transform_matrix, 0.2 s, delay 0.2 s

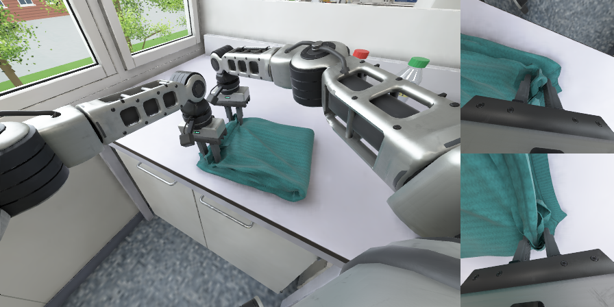R 603 -273 19, -6 -17 -98, 73 67 -16, 25. L 470 -134 18, -9 -15 -98, 72 67 -17, 26. Base. Head -24 45. Camera 113 -33 393, 65 -29 -70, -41 -91 0
right matrix: -0.684 0.727 -0.065 0.603 0.725 0.667 -0.170 -0.273 -0.080 -0.163 -0.983 0.019; gripper: 0.025
left matrix: -0.687 0.721 -0.092 0.470 0.726 0.671 -0.151 -0.134 -0.047 -0.171 -0.984 0.018; gripper: 0.026
base: 0.000 0.000 0.000
head: -0.419 0.780

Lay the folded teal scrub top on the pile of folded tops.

right matrix: -0.686 0.725 -0.068 0.603 0.723 0.667 -0.179 -0.275 -0.085 -0.172 -0.981 0.014
left matrix: -0.687 0.720 -0.099 0.469 0.726 0.672 -0.146 -0.134 -0.039 -0.172 -0.984 0.014
